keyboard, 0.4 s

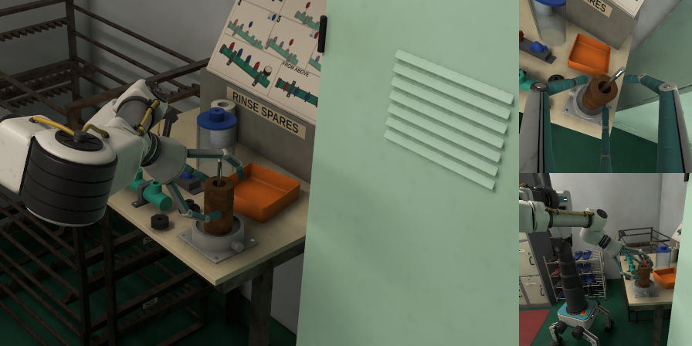R -36 830 1353, 59 65 49, 64 0 -77, 81, tips 0 -46 200, 41 23 200, -41 24 199. Base. Camera 951, 2 50 86, 100 -5 0

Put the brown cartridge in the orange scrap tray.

> f14 x13 thumb 0 7 0 index -6 -3 0 middle 7 -5 0
